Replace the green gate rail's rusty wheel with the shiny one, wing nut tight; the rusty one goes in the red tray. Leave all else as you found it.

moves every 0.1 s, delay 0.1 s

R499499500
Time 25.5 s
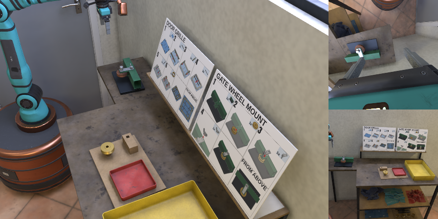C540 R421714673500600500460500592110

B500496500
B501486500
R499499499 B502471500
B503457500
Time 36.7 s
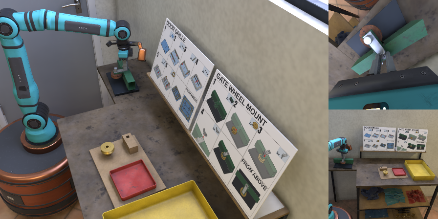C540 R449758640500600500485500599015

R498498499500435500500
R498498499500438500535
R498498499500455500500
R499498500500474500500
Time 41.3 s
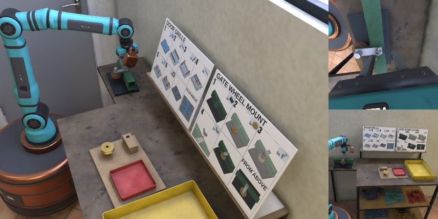C540 R455755638500600501591500542050

R521498517499521499500
R506499528499520499500
R491498530500520499500
R477498519500521500500
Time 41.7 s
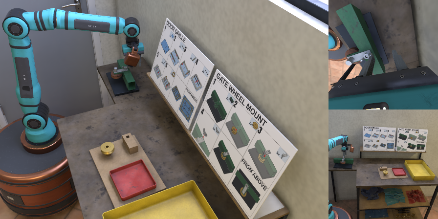C540 R460755644500600500598500520050

R471498504500521500500
R473498483500521500500
R478499471501520500500
R483501476501515500500
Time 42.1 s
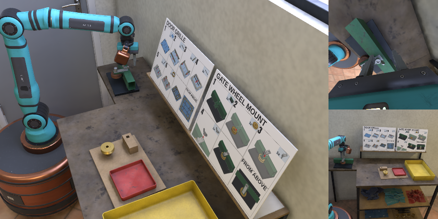C540 R453754643501600499600499499049

R486503490
R490505502
R494506505
hold
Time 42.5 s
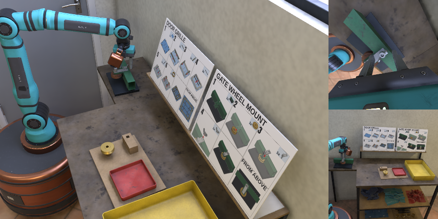C540 R449756640501600500599499489050

hold
hold
hold
R499499500500500500460
R499499500500500500460
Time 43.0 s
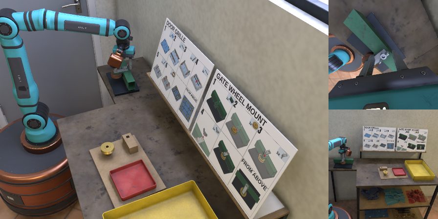C540 R448757640500600500599500489042

R499499500500500500460
R499499500500500500479
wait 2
R499499500500488500500
R499499500500468500500
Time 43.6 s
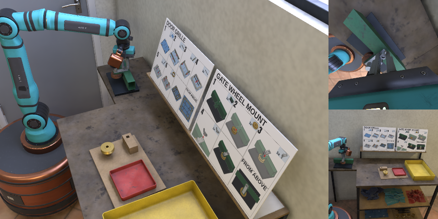C540 R449757640500600500599500489015

R499499500500449500500
R499499500499437500500
R499499500499433500500
R499499500500432500500
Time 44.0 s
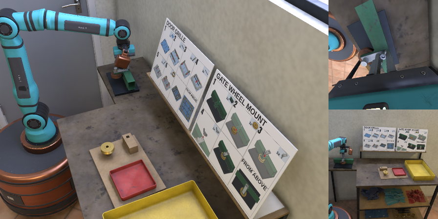C540 R449757640500600500591500542015

R499499500500432500500
R499499500500432500500
R499498500500432500500
R499496500500432500500
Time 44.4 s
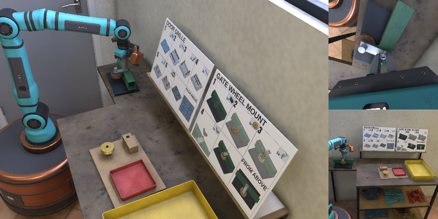C540 R449757640500600500537500593015

R498495500500443500500
R498495500500463500500
hold
hold
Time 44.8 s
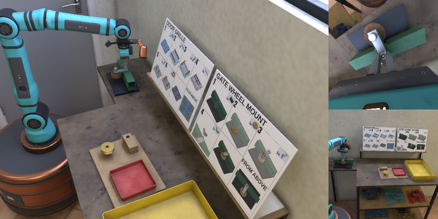C540 R448756640500600499479501598015

hold
hold
R499491500
R499485501
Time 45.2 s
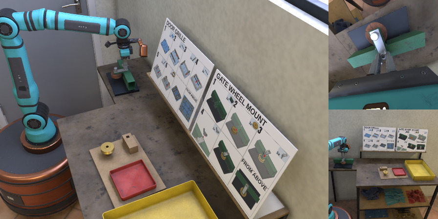C540 R448755640500600500477500597015

R497482505500498499500
R495486512500497499500
R492495520500494500500
R490505527501493500500
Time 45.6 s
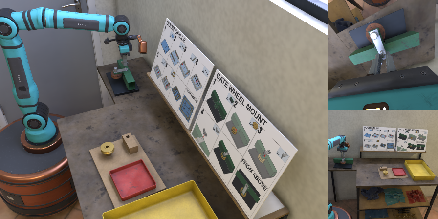C540 R447751643501600499475501597015

R489511529501492500500
R490513527501493500500
R492515519500495500500
R495516512
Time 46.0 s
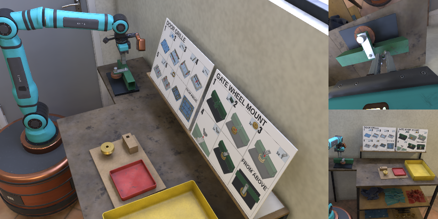C540 R445754651500600500467500595015

R497514505
R498508502
R499504500
R499501500
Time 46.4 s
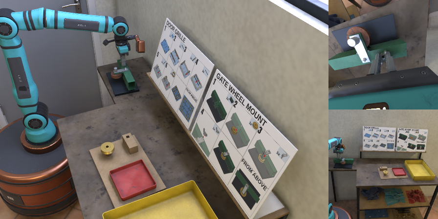C540 R444759653500600500466500594015

hold
hold
R499499500500500500523
hold
hold
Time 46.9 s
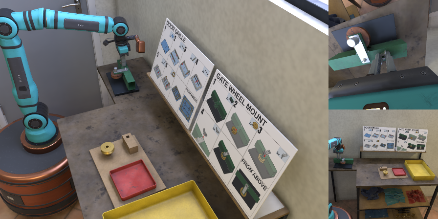C540 R444759653500600500466500594036

hold
R499495500
R499487500
R498479497
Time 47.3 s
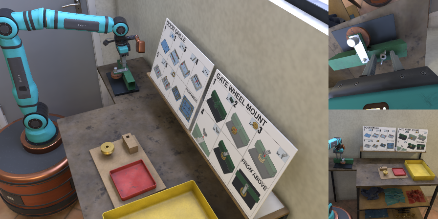C540 R444758653500600500466500594038

R495475492
R491474484
R487476476
R484481469
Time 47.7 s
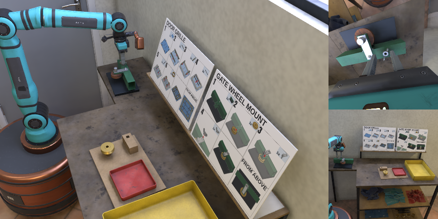C540 R442750649500600500466500594038

R482489465
R483499466
R485508470
R489510479
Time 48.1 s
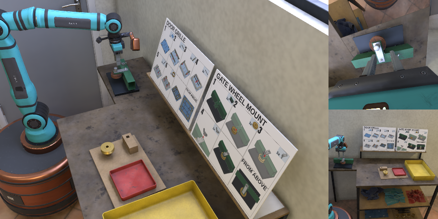C540 R437749638500600500466500594038

R493508488
hold
hold
hold
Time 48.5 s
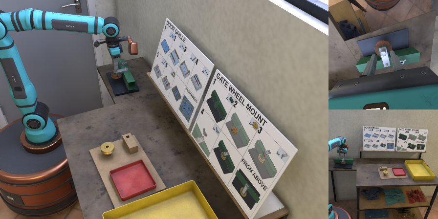C540 R435751635500600500466500594038

hold
R499501500
R499503500
R499507500
R499511500
R499513500
